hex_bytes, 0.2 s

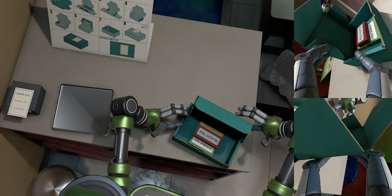R 346 1195 300, -84 31 44, -19 -93 30, 36, tips 0 -27 146, 12 26 146, -12 26 146. L 136 1243 304, 98 18 6, -14 91 -38, 62, tips 0 39 145, 12 -41 147, -12 -40 147. Base. Camera 1365, 0 96 29, 100 0 0

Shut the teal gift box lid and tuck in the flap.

7FA91477C8287F572FB758008008008008008008008008007DB7FA8237398267545D18008137FD800800800800800800800800800
